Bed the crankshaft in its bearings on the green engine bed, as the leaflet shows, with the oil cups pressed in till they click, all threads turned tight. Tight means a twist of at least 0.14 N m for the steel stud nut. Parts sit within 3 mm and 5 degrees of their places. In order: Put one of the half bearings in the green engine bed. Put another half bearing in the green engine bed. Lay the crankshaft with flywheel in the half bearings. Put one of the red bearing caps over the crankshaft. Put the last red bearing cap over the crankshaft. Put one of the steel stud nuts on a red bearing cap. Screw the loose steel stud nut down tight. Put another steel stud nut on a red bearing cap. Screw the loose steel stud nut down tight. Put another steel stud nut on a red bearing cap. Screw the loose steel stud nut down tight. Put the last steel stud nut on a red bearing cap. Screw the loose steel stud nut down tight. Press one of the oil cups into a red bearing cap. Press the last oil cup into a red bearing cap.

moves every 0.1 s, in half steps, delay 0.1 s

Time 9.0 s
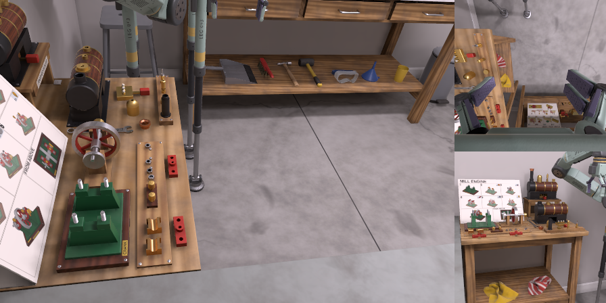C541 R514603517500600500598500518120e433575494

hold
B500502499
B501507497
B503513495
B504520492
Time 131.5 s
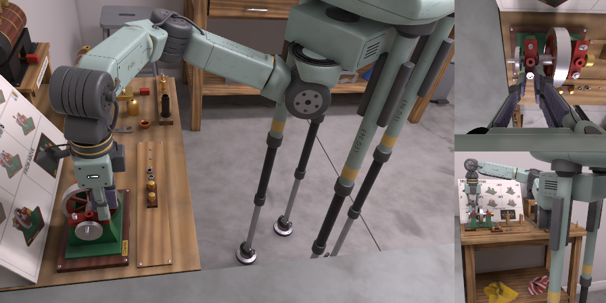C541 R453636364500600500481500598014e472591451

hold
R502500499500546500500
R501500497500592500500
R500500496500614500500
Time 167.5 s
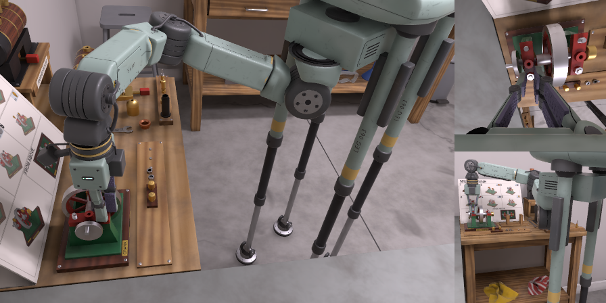C541 R453637364499600500497500600013e472592451

hold
R500500500
hold
hold
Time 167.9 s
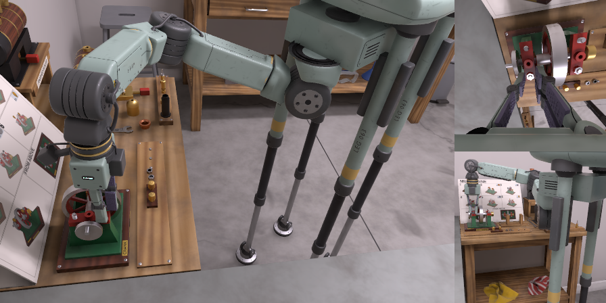C541 R453637364499600500497500600018e472592451

hold
hold
R504502500501480497500
R507502500502464496500
R505500501502472499500
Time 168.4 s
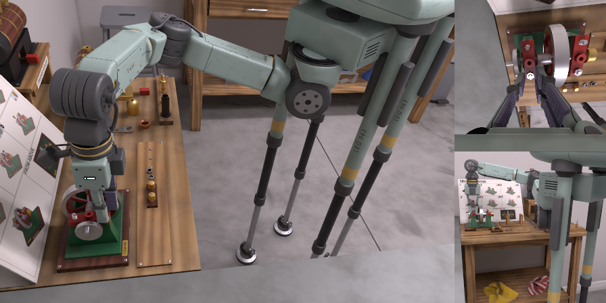C541 R453637364500600500488500599019e472593451

R503500501
hold
hold
R500500500500500500481
hold
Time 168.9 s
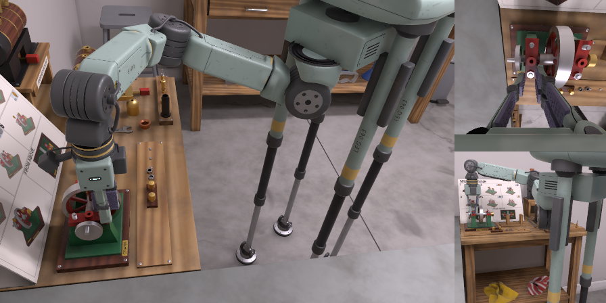C541 R454637364500600500479500598018e471593451

hold
hold
hold
hold
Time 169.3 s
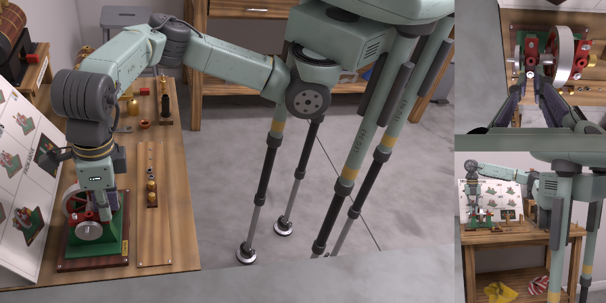C541 R454637364500600501479500598012e471593451

hold
hold
R499500498500502500500
R499500498500506500500
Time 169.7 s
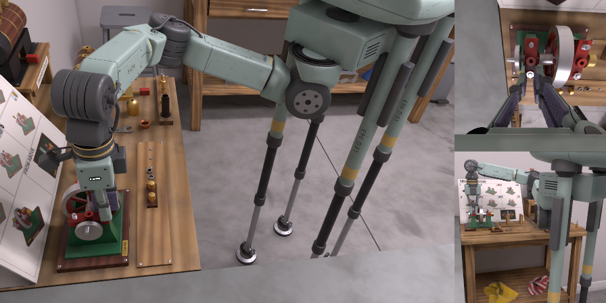C541 R454637364500600501480500598012e471593451

R501500497500512500500
R501500497500514500500
R501500497500516500500
R499500498499516498500
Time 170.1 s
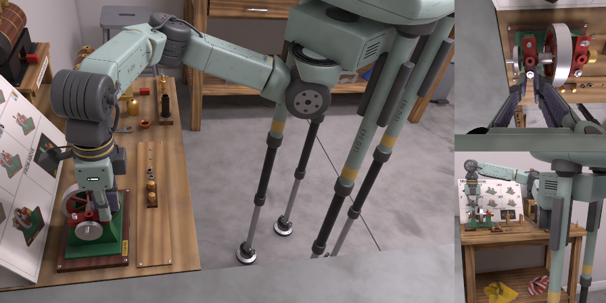C541 R454637364500600501489499599012e472593450

R499500498499516498500
R500500500500512500500
R500500500500508500500
R500500500500506500500
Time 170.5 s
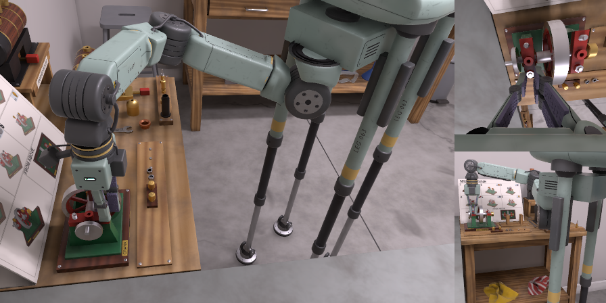C541 R454637364501600500496500600012e472592450

R500500500500506500500
R500500500500508500500
hold
R500500500500506500500
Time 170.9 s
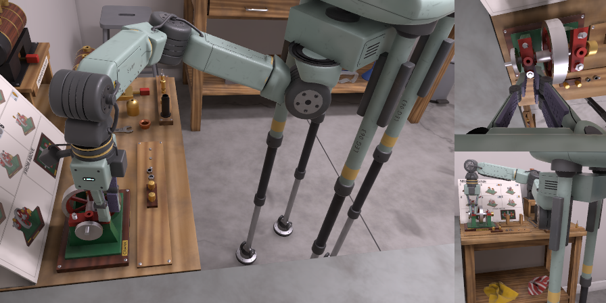C541 R454637364501600500500500600012e472592450

R500500500500506500500
R500500500500508500500
R500500500500500500500
hold
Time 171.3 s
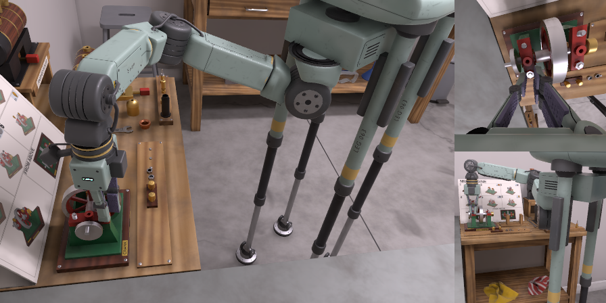C541 R454637364501600500503500600012e472592450

hold
hold
hold
R500500500500498500510
R500500500500498500506
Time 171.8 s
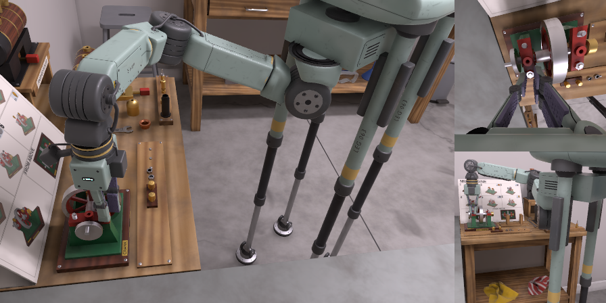C541 R454637364501600500502500600012e472592450

R500500500500500500500
hold
hold
hold
R500490500
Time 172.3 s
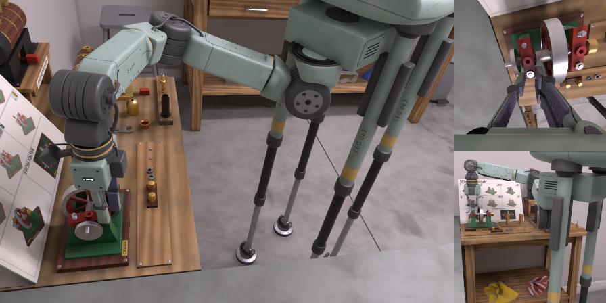C541 R454637364501600500501500600018e472592450

R500476500499500503500
R501456502499498503500
R501444506500496500503
R504450519500488500500
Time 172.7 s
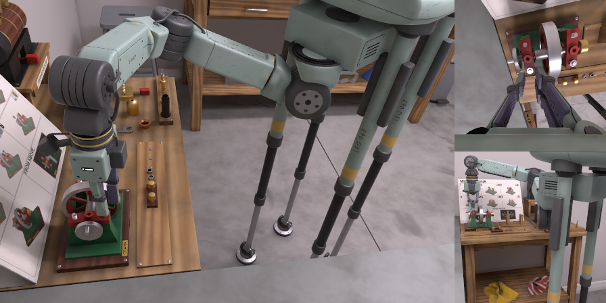C541 R454631364500600500501500600018e473589450

R508462533500476500500
R511480554500462500500
R514492571500450500500
R517504583500442500500
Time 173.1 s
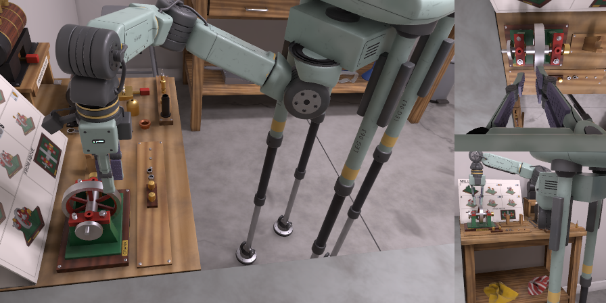C541 R456624373499600500479500598021e474586456

R518512585502438499500
R517530583502434499500e512516583
R516546577502434499500e514522582
R516556574502434499500e520518581
